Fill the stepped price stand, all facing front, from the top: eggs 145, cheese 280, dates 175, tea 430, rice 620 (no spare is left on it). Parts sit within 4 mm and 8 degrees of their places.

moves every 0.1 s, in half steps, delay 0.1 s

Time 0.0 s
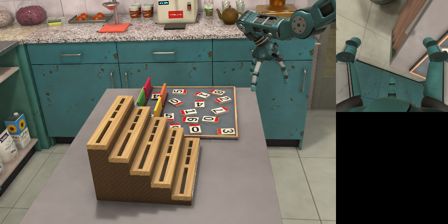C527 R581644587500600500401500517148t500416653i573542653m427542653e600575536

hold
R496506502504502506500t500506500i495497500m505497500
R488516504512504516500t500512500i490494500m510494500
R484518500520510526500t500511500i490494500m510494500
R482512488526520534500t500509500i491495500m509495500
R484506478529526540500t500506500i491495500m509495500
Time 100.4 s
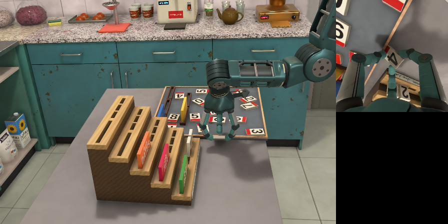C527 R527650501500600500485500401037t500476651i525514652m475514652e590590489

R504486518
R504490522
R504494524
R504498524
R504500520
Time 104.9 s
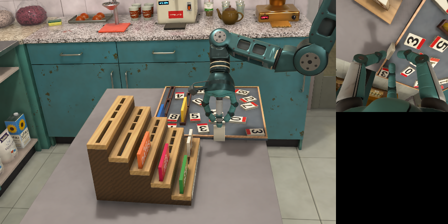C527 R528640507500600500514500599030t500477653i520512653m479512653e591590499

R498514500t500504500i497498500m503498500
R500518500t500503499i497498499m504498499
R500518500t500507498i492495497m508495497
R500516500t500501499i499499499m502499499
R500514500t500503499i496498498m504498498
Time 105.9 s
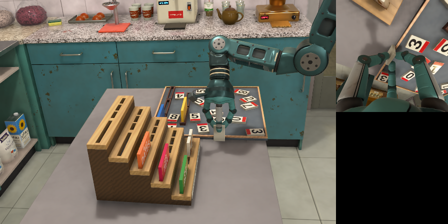C527 R528646507500600500514500599016t500484653i514508652m486508652e592590499

Rt500499500i495497500m499500500
hold
Rt500505498i497498498m504498498
Rt500509497i495497496m509495496
Rt500512495i491495494m512493494
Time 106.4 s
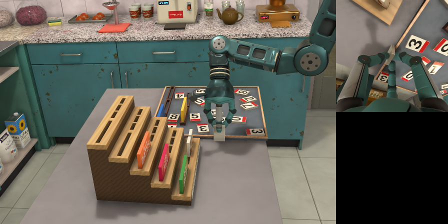C527 R528646507500600500514500599011t500484653i510506652m488507652e592590499

hold
R500498500t500510495
R500486500
R498470500502498500500
R494456498506490506500
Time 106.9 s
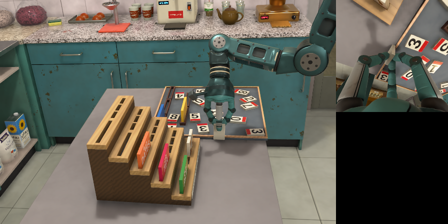C527 R528644507500600500514500599007t500484653i508505651m492505650e592590499

R490450496510480516500
R484460490520458530500
R478472484529438542500
R476476482533426546500i495496496m506496496
R478478484535422544500
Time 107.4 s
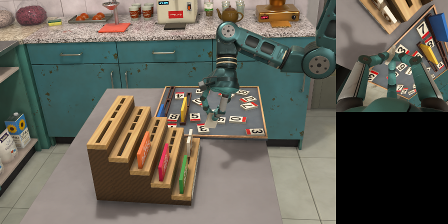C527 R523633505471595513479481596006t500484653i508505651m492505650e596591496

R478480484536420538500
R476480484536418534500t500511495i495496497m506496497
R474482482536414528500
R472486478536412522500i495496497m505495497
R472490476536412518500i495496497m505495497
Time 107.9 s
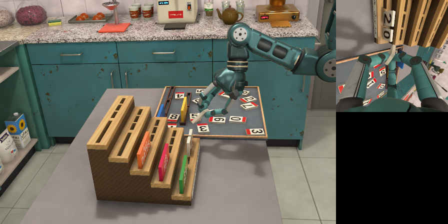C527 R515627500434575502433440544006t500484653i508505650m492505650e603593493

R472494474538412514500i496496497m505495497
R472494472538412510500i496495497m505495497
R472494472538412508500i496495497m505495496
R472494472538412506500i496495497m505495496
R474494472540412507500i496495498m505495497
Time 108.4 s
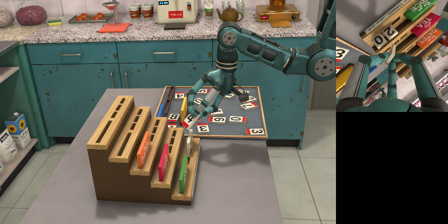C527 R508625492437572471438431462006t500484653i508505650m492505650e596592493

R474494472540412507500i496495498m505495497
R474492472540412505500i496495497m505494497
R472492472540414503500i496495497m505494497
R472492472542414501500i496495497m505494497
R474492472544414501500i497495497m505494496
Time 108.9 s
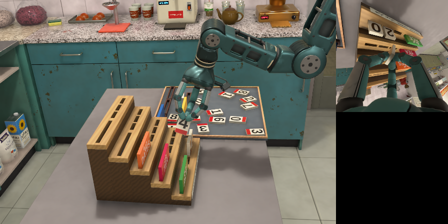C527 R501624484465584459498456410006t500484653i508505651m492504651e584588491

R474492470544414501500t500512495i497495497m505494496
R476492470544416501500i497495497m504494496
R476490470546416501500i497495497m504494496
R476492470546416499500i497495497m504494496
R476494470546416499500i497495498m504494497
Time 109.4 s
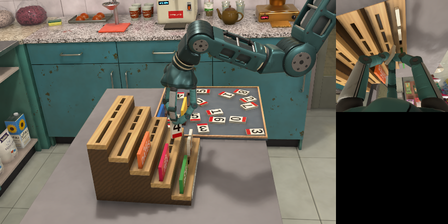C527 R494622476492598483569493428007t500484653i508505650m492505650e574584485

R478502470546420499500t500512494i497495498m504494497
R482512472542428499500i497495498m504494497
R490526482528450500500i497494497m504494497
R496534494514474500500i497494497m504494497
R502526500i497494497m504494497
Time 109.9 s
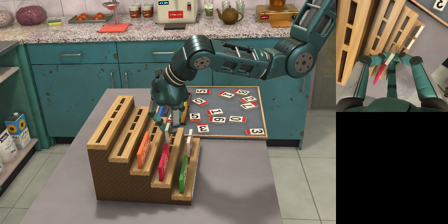C527 R490625470494599515598508483007t500484653i508505651m492505650e572582478

Ri498494498m504494497
Ri498494498m504494497
Ri498494498m504494497
Ri498494497m504494497
Ri498494497m504494497
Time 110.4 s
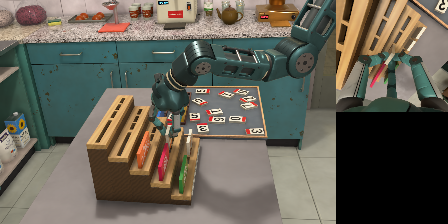C527 R490628470494599515598508484007t500484653i508505651m492505650e573582478

Ri498494498m504494497
R500500500500498500500i498494498m504494497
Ri498494498m503494497
Ri498494498m503494497
Ri498494498m503494497
R498502502498500500500i498494498m503494497
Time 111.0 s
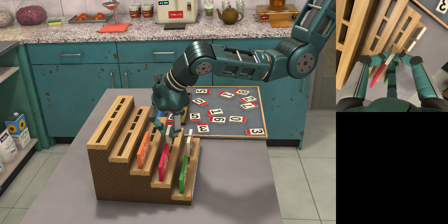C527 R490628470494599515599508485007t500484653i508505651m492505650e573582478

R498504504496498502500i498494498m503494497
R500506502496498502500i498494498m503494498
R500508500i499494498m503494498
R500506498i499494498m503494498
R498504496i499494498m503493497
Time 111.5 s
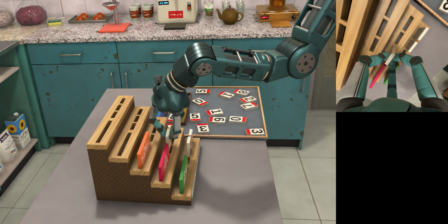C527 R490629470493599513599509486007t500484653i508505651m492505651e574583479

R498504496i498494498m503493497
R498504496i499494498m503493497
R500508500494500500500i499494498m503493497
R500510506488500502500t500513494i499494498m502493497
R500510510486500502500i499494498m503493497
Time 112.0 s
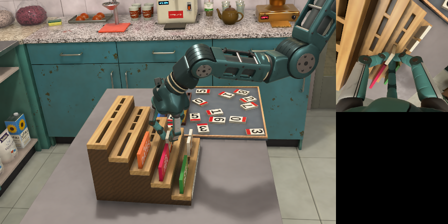C527 R490631470493599510599508486007t500484653i508505651m492505651e574583479

R502508508488500502500i499494498m503493497
R502508508488500502500i499495498m503493497
R502508508490500502500i499495498m502493497
Ri499495498m502493497
R500502502i499495499m502493498
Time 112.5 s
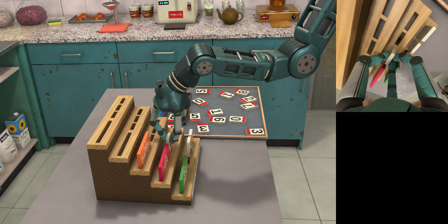C527 R490633472492600499598508485007t500484653i509505650m492505650e576585483

Ri499495499m502493498
Ri499495499m503493498
Ri499495498m503493497
Ri498494498m502493497
Rt500508496i499496499m502495498
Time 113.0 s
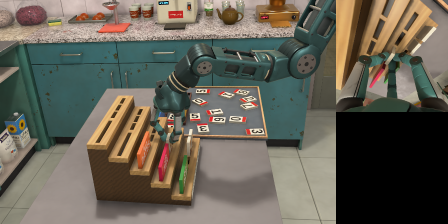C527 R490633472492600499598508485007t500484653i509505651m492505651e576585483

Rt500502499i500499500m500499500
Rt500499500i501500500m499500500
Rt500499500i502501500m498501500
Rt500499499i502501500m498501500
Rt500498499i503502500m497502500
Rt500497499i504502500m496502500
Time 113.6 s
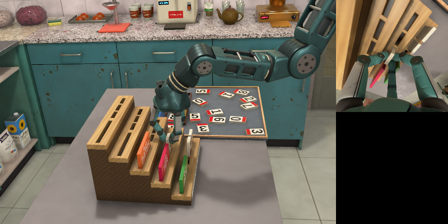C527 R490633472491600500598508485011t500481653i510506651m490506651e576585483

hold
R500496500t500500501i503502501m496502501
R500484500t500501500
R502470502498502500500i502501501m498501501
R504460510498510502500i502501501m498501501
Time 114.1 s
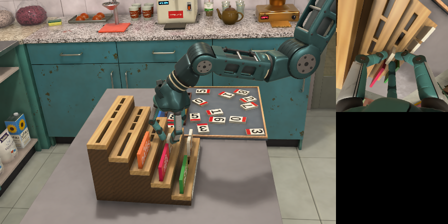C527 R490632472492600500598508485019t500479653i514508651m486508651e576585483

R514464526494524502500t500497500i505503501m495503501
R531486556486550502500t500491500i510506501m490506501
R549506581482574502500t500489500i511506500m489506500
R557518593480586502500
R561526597480590504500m496502500
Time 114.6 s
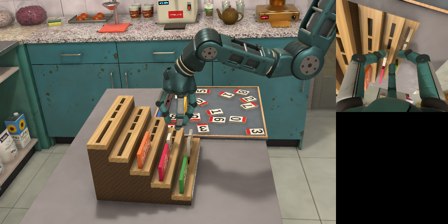C527 R496626483488599494586507450037t500472652i523513653m477513652e582587486

R561530595482590506500
R563530593484590506500
R563530591484590506500
R563530591486590508500
R563530589488590508500
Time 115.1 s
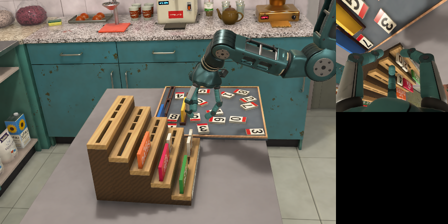C527 R513633509475596491518495402046t500469652i527516652m473515652e595591492

R563532587488590508500
R559540581490586508500
R551546567492574508500
R532544538496544504500
R514536514498518500500
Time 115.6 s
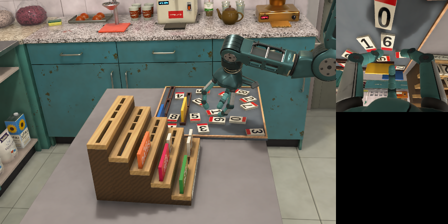C527 R529643532464593505443483420046t500469652i527516652m473515652e602592494

R502520504
hold
hold
hold
R498508498
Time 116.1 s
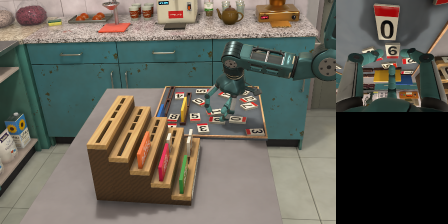C527 R531648534465593507436482425046t500469652i527516652m473515652e602592494

R494518498
R496520498
R498516500500502500500
R500510500
R500506500t500502500i498499500m502499500
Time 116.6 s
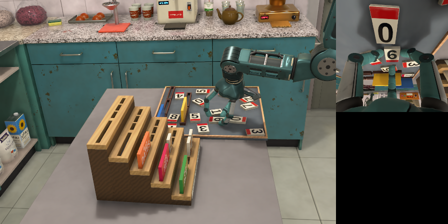C527 R530652534465593508436482426045t500469652i527516652m473515652e601592494

Rt500504500i496498500m504498500
R500508498
Rt500501500i501500500m504498500
Ri498499499m502499499
R498506498t500503499i495497498m503498498
Ri495497499m502499499
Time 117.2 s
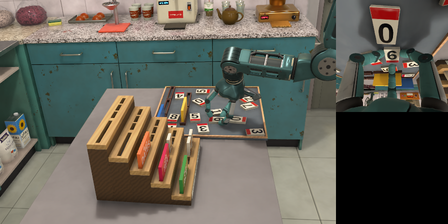C527 R530652534465593508436482426038t500471652i525514652m479512651e601592494

R498498498
R498490498
R498484500
R500480500
R502480500
R502486500
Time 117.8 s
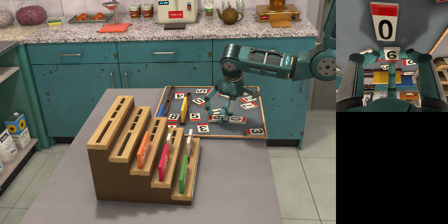C527 R530649534465593507436482425037t500471652i524514652m480512651e601592494

R500492500
hold
hold
hold
R510492512502510500500
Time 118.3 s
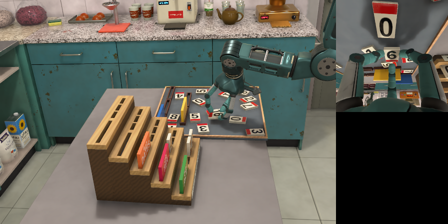C527 R530647534465593507436482425037t500471652i524514652m480512651e601592494

R524484530502522502500
R543484557502540502500
R559488581502558500500
R567492597502568500500
R571498601502570498500
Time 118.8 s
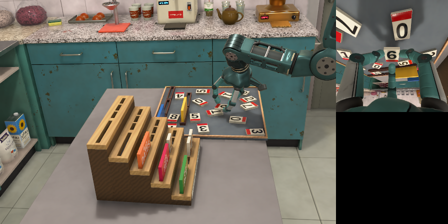C527 R539644545468593519417482447037t500471652i524514652m480512651e602592496

R573500601502570498500
R575498601504570498500
R575498599504570500500
R575498599504568500500
R577498599504568500500
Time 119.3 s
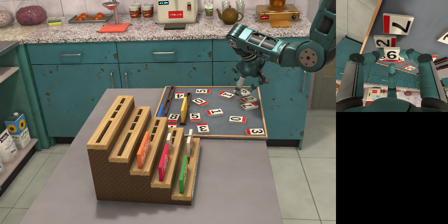C527 R560644574487592536402482510037t500471652i524514652m480512651e596590507

R575502593504564502500
R561516569502550502500
R541530543500532502500i497497499
R520530518502516502500i497497499
R506524504i497497499
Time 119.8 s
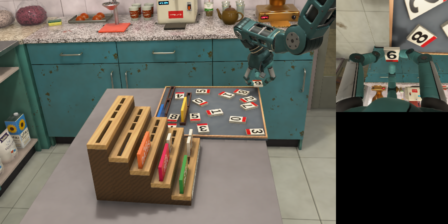C527 R578647595505592540420480556037t500471652i524514652m480512651e593583525

R500518498t500504499i497496499m501499500
R498512500i497496499
R498512500i497496499
R498512500i497496499
Ri497496499
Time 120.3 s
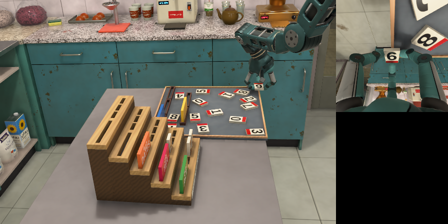C527 R579652596506591541421479558036t500472652i524514652m480511651e593583526

Ri497496499
R500490500i497496499
R498476502500504500500i497496499
R494466508504524506500i497496498
R490462514508548514500i496496498
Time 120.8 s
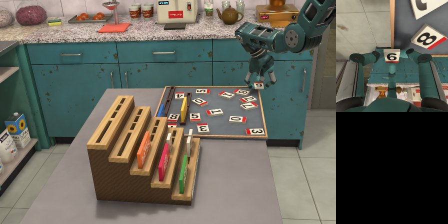C527 R579650596506591541422479559036t500472652i524514652m481511651e593583526

R488476516512568520500i496496498
R486490518514580524500i497496499
R486498518514586526500i497496499
R486500520514586528500i497496499
R488500518512586526500i496496498
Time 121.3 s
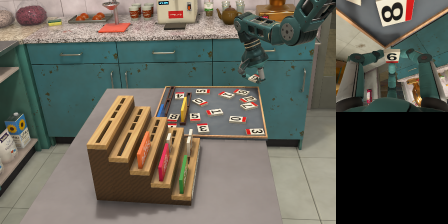C527 R575644601517589543478461589036t500472652i524514652m481511651e591579533

R488498518510588526500i496496498
R488498518510588526500i496496498
R488498518508588526500i497496499
R488498518504588528500i497496499
R488496520504586528500i497496499
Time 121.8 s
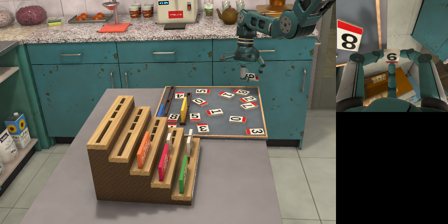C527 R572644605528590533559457569036t500472652i524514652m481511651e592575539

R488498518502586528500i496496498
R488498518502588528500i496495498
R488498520500586528500i496496498
R488500520498586530500i497496499
R488504518496584532500i497496499
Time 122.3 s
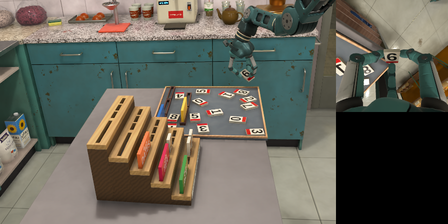C527 R568644610521597512598479498036t500472652i524514652m481511651e595574542

R488512512496580530500i497496499
R492524500496560524500i496495498
R492534488498540516500i496495498
R494530484500520508500i496495498
R496520486i497496499
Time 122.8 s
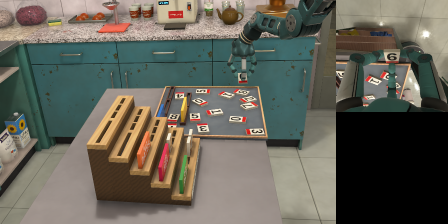C527 R565649612501600500580499440036t500472652i524514652m481511651e598576540

R498506488i497496499
R500494490i497496499
R500486488i496495498
R498482484i496495498
R496482480i496495498
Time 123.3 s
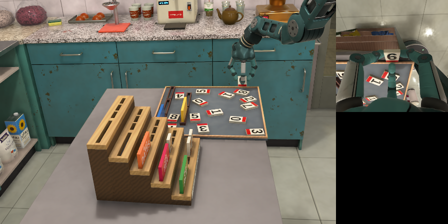C527 R564650608500600501578501438036t500472652i525514652m481511651e598579536

R496486478i497496499
R496492476i497496499
R496496474i497495499
R496500478i496495498
R498502482t500503500i497496499
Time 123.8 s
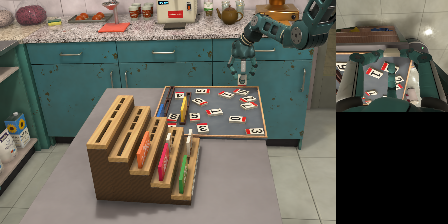C527 R563647602500600501578501438036t500472652i525514652m481511651e599583529

Rt500501500i499499500
R500502498t500499500i501500500
Ri501501500m499501500
R500500500t500498499i502501499m498501500
Rt500497500i502501500m497502500
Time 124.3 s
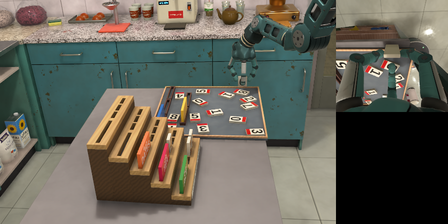C527 R563647600500600501578501438038t500470652i526515653m480511651e600584527

Rt500497500i503502500m497502500
Ri502501500m494503501
Rm494503501
Rm495503501
hold
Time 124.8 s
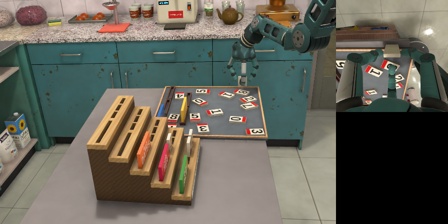C527 R563647600500600500578501438047t500467652i529516652m475515652e600584527

R500498508
R502496514
R504496518
R504496520
R502494520
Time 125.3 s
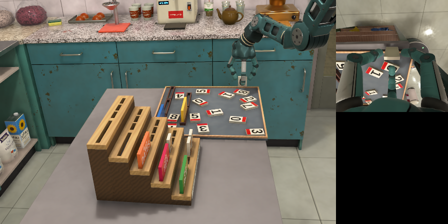C527 R564647602500600500578500438049t500467652i529517652m472516652e599583529

R502496516
R502498510
hold
hold
R500498498t500502500i498499500m502499500
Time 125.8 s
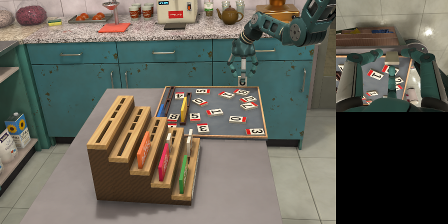C527 R564646606500600500578501438049t500467652i529517652m472516652e599581533

R500498496t500508500i493496500m506496500
Rt500511500i490494500m510494500
Rt500501500i498499500m501499500
R500500498t500504499i494496498m506497498
R500502496t500504500i497498500m503498500
